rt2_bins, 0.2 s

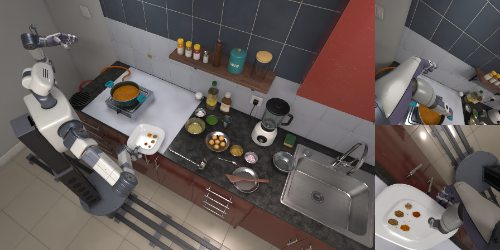R 360 -219 894, 73 52 -44, -36 -26 -90, 37, tips 15 21 124, 21 73 125, 4 73 125, -13 73 122, -27 75 109. L 336 351 1467, 67 -64 -38, -68 -74 4, 96, tips 15 12 123, 21 -106 124, 4 -106 125, -13 -107 122, -28 -104 102. Base. Camera 118 -1051 2275, 38 46 -80, 78 -63 1

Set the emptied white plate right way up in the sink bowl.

0 130 129 126 133 118 119 158 128 128 128 128 128 128 128 128 128 128 128 128 128 128 128 128 128 128 128 128 128 0 128 128 128 128 128 128 128 128 128 128 128 128 128 128 128 128 128 128
